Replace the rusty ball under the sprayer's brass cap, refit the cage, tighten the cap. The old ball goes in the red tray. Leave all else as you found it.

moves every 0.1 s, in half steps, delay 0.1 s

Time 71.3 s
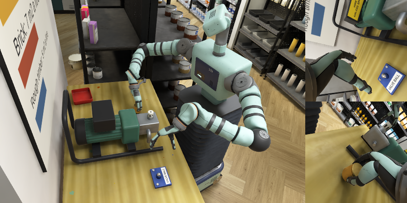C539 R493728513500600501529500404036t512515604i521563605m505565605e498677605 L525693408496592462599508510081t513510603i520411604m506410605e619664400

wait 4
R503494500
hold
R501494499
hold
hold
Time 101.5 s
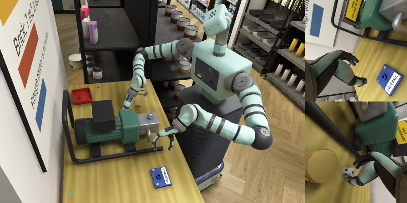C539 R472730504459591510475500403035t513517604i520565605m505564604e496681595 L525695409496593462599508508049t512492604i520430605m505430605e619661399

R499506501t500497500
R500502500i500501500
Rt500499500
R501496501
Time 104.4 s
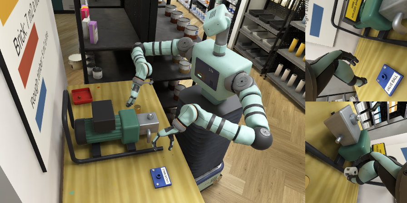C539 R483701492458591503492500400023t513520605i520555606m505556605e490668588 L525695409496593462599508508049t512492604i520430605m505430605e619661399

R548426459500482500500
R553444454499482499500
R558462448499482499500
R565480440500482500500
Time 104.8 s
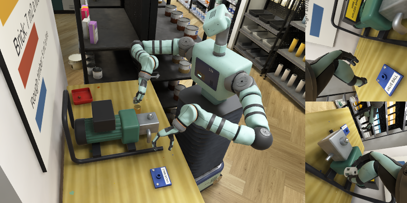C539 R492689484458591498504500400023t513520605i520555606m505556605e488660577 L525695409496593462599508508049t512492604i520430605m505430605e619661399

R568494437500484500500
R564500445499486499500
R553500454497486500500t499509498m501496499
R538500467499490501500t499508498m501497499
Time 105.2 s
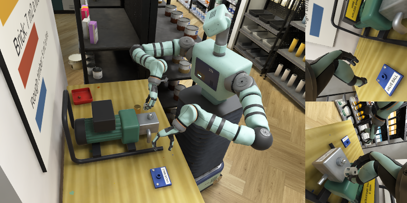C539 R508687469459591493518500402023t513520605i520555606m505556605e489659561 L525695408496593462599508508049t512492604i520430605m505430605e619661399

R525500482500494500500 L500496503
R513498495
R504496501t501508498
hold
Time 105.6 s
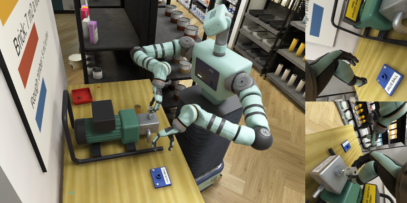C539 R512687465459591491522500402023t512521604i520555606m506557605e490660555 L525695408496593462599508508049t512492604i520430605m505430605e619661399

hold
hold
hold
R501502501500500497500
R501506501500500492500
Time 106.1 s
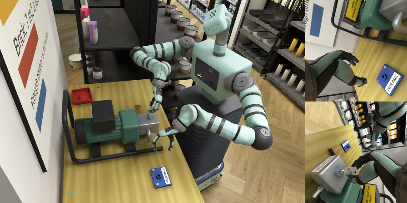C539 R512687465459591491522500402023t512521604i520555606m506557605e490660555 L525695408496593462599508508049t512492604i520430605m505430605e619661399

R500512503501500490500
R500516503502500491500
R500518503500500494500
R501516501
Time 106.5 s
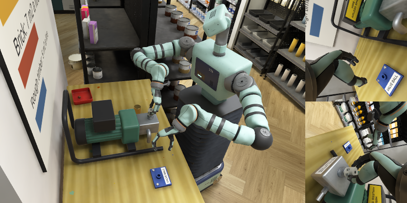C539 R512691465465593492522500402023t512521604i520555606m506557605e490662556 L525695408496593462599508508049t512492604i520430605m505430605e619661399

R501512501500500500500
R500506503t501506499i499497499m499497499
Rt500502500i500499500m500499500
Rt500499500i500501500m500501500
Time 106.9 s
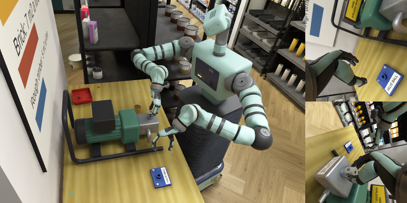C539 R512694465466594492522499402023t512520604i520555605m505557605e490665556 L525695408496593462599508508049t512492604i520430605m505430605e619661399

Rt500499500i500501500m501502500
Rt500498500i500502500m500502500
R501498501t500498500i500503500m500503500
Rt500495500i500507500m500505500
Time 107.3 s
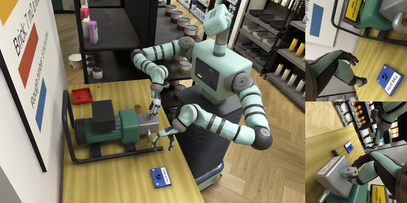C539 R512694465466594492522499402027t512518604i520557606m506559605e490665556 L525695408496593462599508508049t512492604i520430605m505430605e619661399

Rt501494500i500509500m500507500
hold
hold
Rt500499500
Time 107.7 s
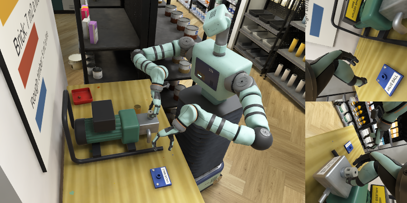C539 R512694465466594492522499402041t513513604i520566606m506566605e490665556 L525695408496593462599508508049t512492604i520430605m505430605e619661399

R503492503
R504486504
R510474507
R513460509
R509458519501498499500t500499500i500501500m499501500
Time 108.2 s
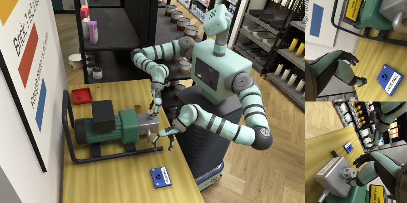C539 R513691465466594492522499402042t513512604i520567606m506566605e490663556 L525695408496593462599508508049t512492604i520430605m505430605e619661399

R500464535503496494500
R486480554504492490500t500497500i500503500m500503500
R468496574504488487500
R460514585505486486500t500496500i500504500m500504500
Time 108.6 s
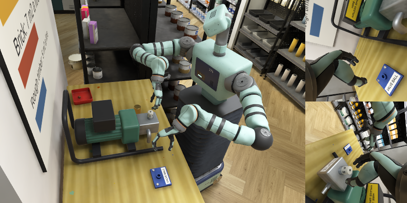C539 R513684472470595492525500403044t513511604i520568606m505568605e488658562 L525695408496593462599508508049t512492604i520430605m505430605e619661399

R458528588506486484500
R457542583508486483500t500495500i500504500m500504500
R461554575509486484500m500503500
R464564570508486485500t500495500i500504500m500505500
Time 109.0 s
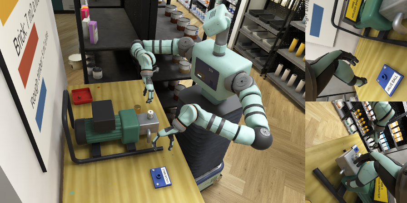C539 R504691490482598493535500407053t513507604i520572606m505572605e488662584 L525695409496593462599508508049t512492604i520430605m505430605e619661399

R465570565506486484500e522542556
R469568561506488484500t500496500i500504500m500504500 Le496510502
R471562555506488487500
R477548544507490490500m500502500
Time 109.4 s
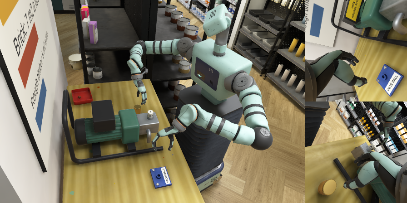C539 R496706505495600497545499411062t512502605i520576606m505577605e493670598 L525695409496593462599508508049t512492604i520430605m505430605e619661399

R487530529505494494500
R494516516503498497500
hold
hold
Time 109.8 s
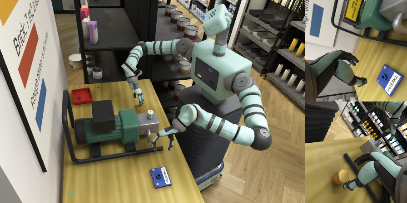C539 R493714512501600500550499413065t512500605i520578606m505579605e495673602 L525695409496593462599508508049t512492604i520430605m505430605e619662399

hold
R503504503
R502512504t500502500i499499500m500498500
R502524507t500504500i499500500
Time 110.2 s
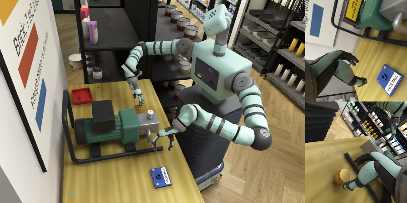C539 R493715512501600500550500413065t512500605i520578606m505579605e495673602 L525695409496593462599508508049t512492604i520430605m505430605e619662399

R503534508t501510500i499497500m500496499
R503540508500502500500t500502500i500497500m500498500
R502542507t500505500m500497500
R502538504t500498500i501498500
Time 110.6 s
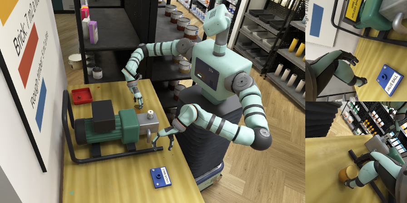C539 R493722513501600500549499413056t513507605i519576606m505575605e497677603 L525695409496593462599508508049t512492604i520430605m505430605e619662399

R501530501i500499500m500499500
R501518501
R501510501t500499500
hold
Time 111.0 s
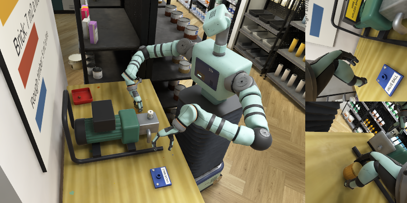C539 R493730514501600500549499413056t513505605i520574606m505574605e498681603 L525695409496593462599508508049t512492604i520430605m505430605e619662399

hold
Rt500502500i500499500m500497500
Rt500504500i500497500m500495500
Rt500504500i500496500m500495500
Rt500504500m500501500
Rt500504500i500496500
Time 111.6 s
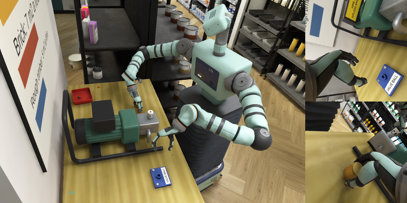C539 R493730514501600500549500413052t513508605i520572606m505571605e499681603 L525695409496593462599508508049t512492604i520430605m505430605e619662399

Rt500504500i500496500
Rt500504500i500496500
Rt500504500i500500499
Rt500504500i500501500
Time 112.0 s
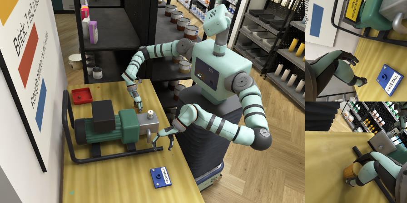C539 R493730514501600500549500413046t513512605i520568606m505573605e499681603 L525695409496593462599508508049t512492604i520430605m505430605e619662399

Rt500504500
Rt499504500
Rt500502500i500498500m500498500
Rt500509498i500494499m500494499
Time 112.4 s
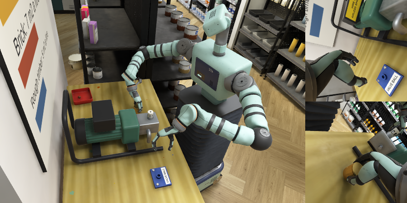C539 R493730514501600500549500413042t513517605i520569606m505573605e499681603 L525695409496593462599508508049t512492604i520430605m505430605e619662399

Rt501516496i499490499m500491499
Rt501518495i499490499m500492499
Rt501519495i499488499m500490499
Ri499488498m500490498
hold
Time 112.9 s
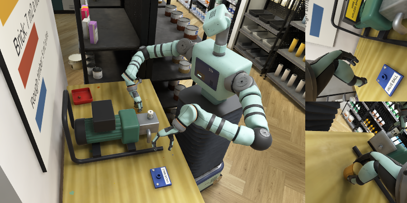C539 R493730514501600500549499413036t513519604i520567605m505569605e499681603 L525695409496593462599508508049t512492604i520430605m505430605e619662399

hold
R501490501
R503480500
R504464498
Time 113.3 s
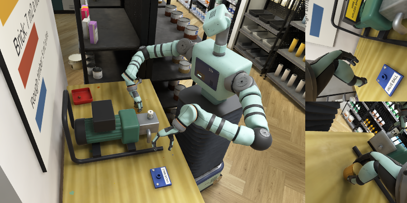C539 R493730514501600500549500413036t513519604i520566605m505569605e499681603 L525695409496593462599508508049t512492604i520430605m505430605e619662399

R504448496500496500500
R508432485500490500500
R513422474500484500500
R517418461500476500500t502520494
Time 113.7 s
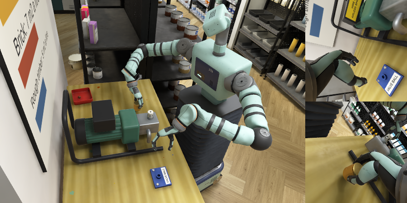C539 R493720512501600500552500415036t513519604i520566605m505569605e496676601 L525695409496592462599508508049t512492604i520430605m505430605e619662399

R519416452500470500500
R520414448500468500500
R523412448499468501500
R523414448499468501500
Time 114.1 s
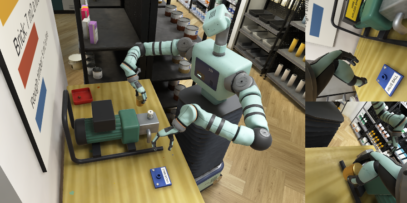C539 R497702502501600500569500427036t513519604i520566605m505569605e490668588 L525695409496593462599508508049t512492604i520430605m505430605e619662399

R523416448499466499500
R524428441499466499500
R527446435500468500500
R530466425500468500500
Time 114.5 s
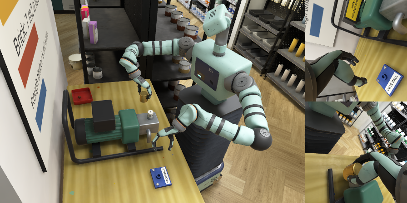C539 R502685490501600500585499448036t513519604i520566605m505569605e488659570 L525695409496592462599508508049t512492604i520430605m505430605e619662399

R533482419499468501500
R532494423499470501500
R528500434499476501500
R520502454499484501500
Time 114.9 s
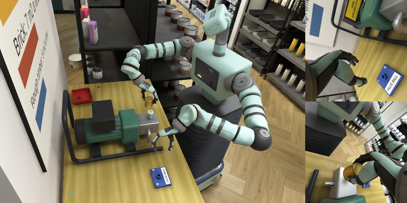C539 R508681474501600501595500468036t513519604i520566605m505569605e492654546 L525695408496593462599508508049t512492604i520430605m505430605e619662399

R513500474497490500500
R507496490
hold
hold
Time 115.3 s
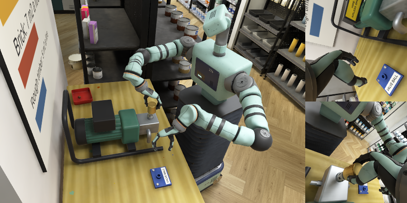C539 R512682464501600500598500479036t513519604i520566605m505569605e497653537 L525695408496593462599508508049t512492604i520430605m505430605e619662399

hold
hold
hold
hold
R500496506
